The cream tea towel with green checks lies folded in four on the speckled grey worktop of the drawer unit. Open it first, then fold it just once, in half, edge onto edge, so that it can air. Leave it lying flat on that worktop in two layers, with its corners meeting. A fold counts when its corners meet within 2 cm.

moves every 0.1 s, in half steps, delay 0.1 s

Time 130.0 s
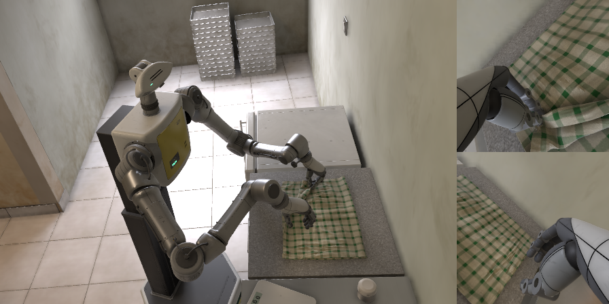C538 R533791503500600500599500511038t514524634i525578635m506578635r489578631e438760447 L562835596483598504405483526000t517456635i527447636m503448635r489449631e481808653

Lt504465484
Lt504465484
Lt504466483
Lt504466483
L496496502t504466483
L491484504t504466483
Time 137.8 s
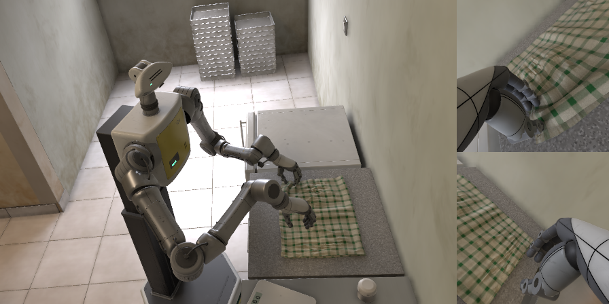C538 R533791503500600500599500511038t514524634i525578635m506578635r489578631e439760447 L537836607507600498404507526034t515469634i526420636m507418636r489421632e446816669

Lt496523498i499497499m500497499
L499504503t498516498m500502500
Lt500495501i500503500m500501501r500502500
Lt502477500i500508499m500503500r500503500
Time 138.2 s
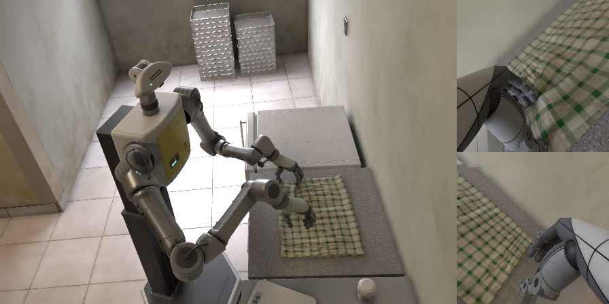C538 R533791503500600500599500511038t514524634i525578635m506578635r489578631e439760447 L537836607506600498404507526064t512493632i525414635m506413635r489414631e447816669

Lt503465497i499514498m500506499
Lt503467494i499514498m500507499
L501502502500500500500t501482496i499510499m500507499r500503500
Lt499497500m500506500r500507500
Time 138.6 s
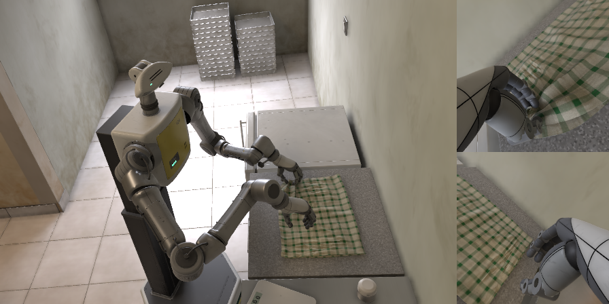C538 R533791503500600500599500511038t514524634i525578635m506578635r489578631e439760447 L537837607506600498404506526017t518458629i524430633m506419634r489417631e446816669

L498498501t497506503i500501501m500505500r500509500
L498498501501500502500t497508503m500503501r500509500
Lt498507503i501499501r500507500
L498500501t498505502
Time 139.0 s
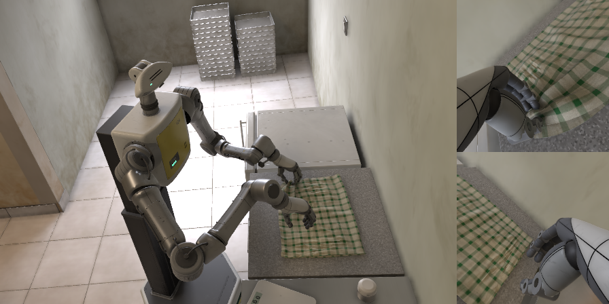C538 R533791503500600500599500511038t514524634i525578635m506578635r489578631e439760447 L537837607505600499404506526018t517462632i524431634m506424635r489428631e447816669

L500500500501500502500t499504501m500501500r500503500
Lt499504501i500499501
L503502501t499504501
L504502500t499504501
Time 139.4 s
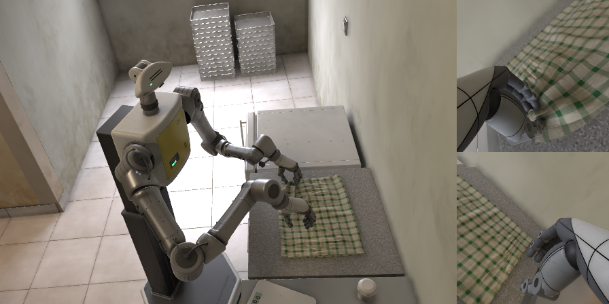C538 R533791503500600500599500511038t514524634i525578635m506578635r489578631e439760447 L538837607505600499404505526021t516465633i524431635m506425635r489431631e448816669

L504502500501500502500r500501500
L505502502
L505502502i500498500
L505502502
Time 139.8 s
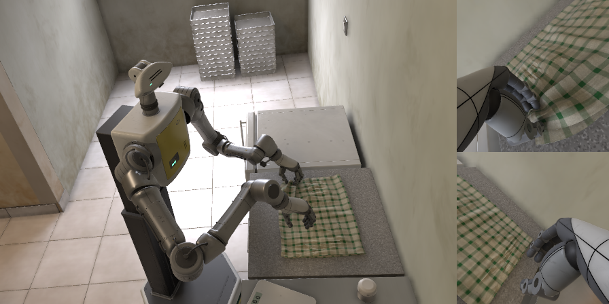C538 R533791503500600500599500511038t514524634i525578635m506578635r489578631e439760447 L539836607504600500404504526024t516468633i524431635m506425635r489432631e450816669

L504502500500500500500
Lt500501501
hold
hold
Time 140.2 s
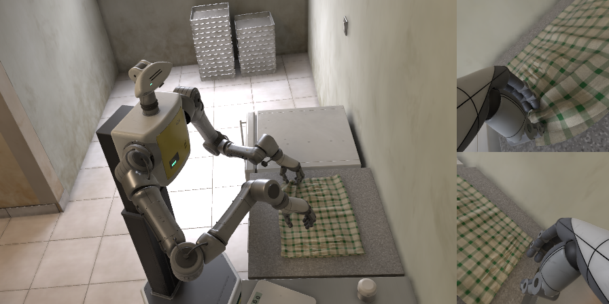C538 R533791503500600500599500511038t514524634i525578635m506578635r489578631e439760447 L540836607503600500404503526026t515470634i524429635m506425635r489432631e451816668

hold
L496502502498500496500r500499500
L496502502496500491500t500501500i501499501m500501501r500497500e485498509
L495500503496500486500t500502500i501498501m500502501r500495500
L492500502497500488500m500502500
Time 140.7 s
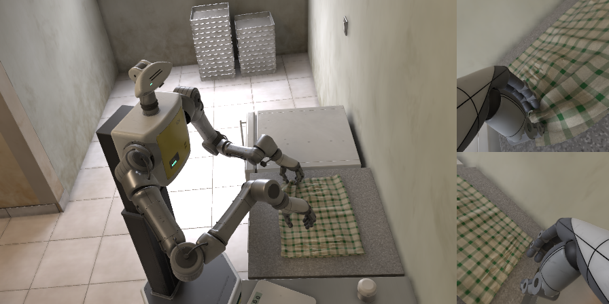C538 R533791503500600500599500511038t514524634i525578635m506578635r489578631e439760447 L540836607507600498404507526027t515470634i525428636m506426635r489430631e449815669

L489502501498500492500i500499500
L489502501t499503501r500499500
L487502500t499504501
L485502500
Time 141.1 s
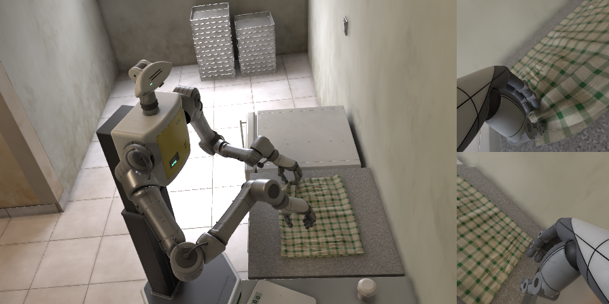C538 R533791503500600500599500511038t514524634i525578635m506578635r489578631e439760447 L538836607512599497404512526025t515469634i525427636m506427635r489427631e445816670

L485502500t499505500
L487502500
L487502500t499505501
L487502500
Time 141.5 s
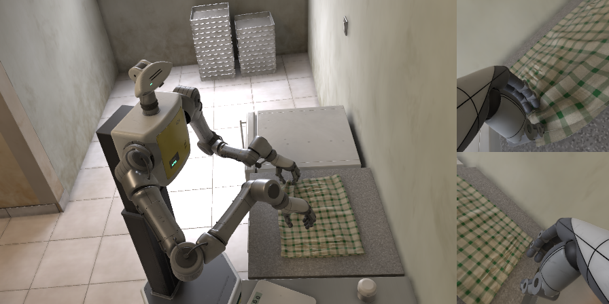C538 R533791503500600500599500511038t514524634i525578635m506578635r489578631e439760447 L536836607512599497404512526027t515471634i525427636m506427635r489427631e443816670

Lt499504501
L493504499
Lt499504501
hold
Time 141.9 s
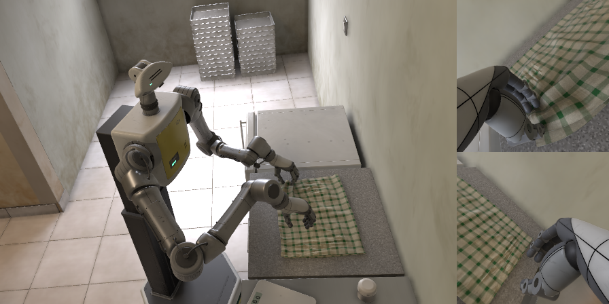C538 R533791503500600500599500511038t514524634i525578635m506578635r489578631e439760447 L535836607512599497404512526028t515471634i525427636m506427635r489427631e442816670

hold
L496498502499500503500
L498490501500502504500
L500480500502504508500t499504500
L503470503503508512500t500499499
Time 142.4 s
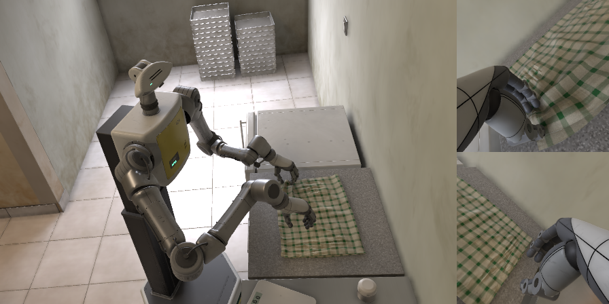C538 R533791503500600500599500511038t514524634i525578635m506578635r489578631e439760447 L534835607510599497404510527031t514474635i525427636m506427635r489427631e443816671

L510458508504516514500t501497499
L516452515506524513500
L521454521506528513500
L524462524505526511500t500499500
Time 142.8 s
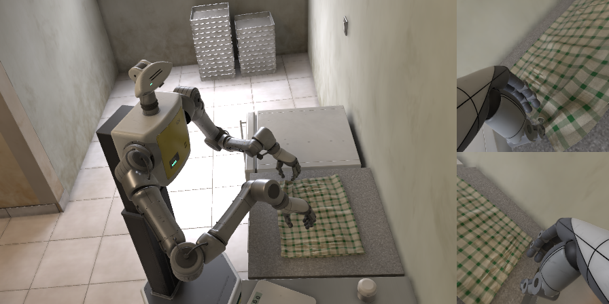C538 R533791503500600500599500511038t514524634i525578635m506578635r489578631e439760447 L536828608501600500407501537029t515473634i525427636m506427635r489427631e454812675

L515476517503518507500
hold
hold
L497498499
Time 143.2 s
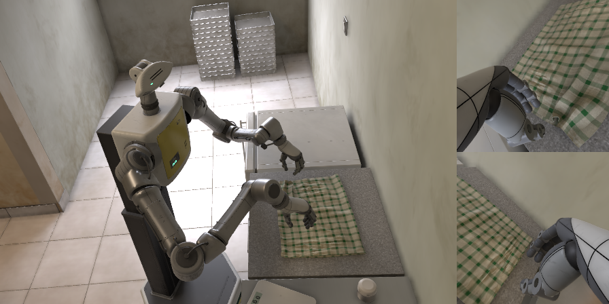C538 R533791503500600500599500511038t514524634i525578635m506578635r489578631e439760447 L540823612495600503413495550028t515472634i525427636m506427635r489427631e463806680

hold
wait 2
L497500499
L497500499
hold
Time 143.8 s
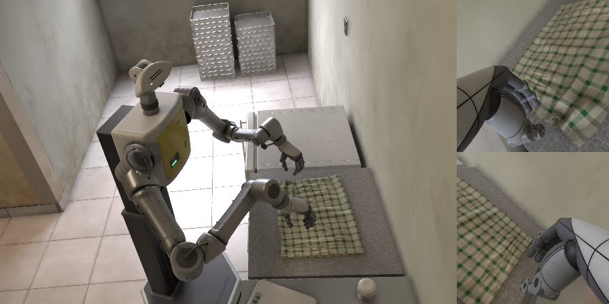C538 R533791503500600500599500511038t514524634i525578635m506578635r489578631e439760447 L540823612496600503413495549028t515472634i525427636m506427635r489427631e463806680

hold
R497500508500498500500 L500498500500502500500
R496504520502494499500 L504498500500504500500
R496508535501490497500 L509498500498508501500
R497512550501484497500 L513496499497512499500
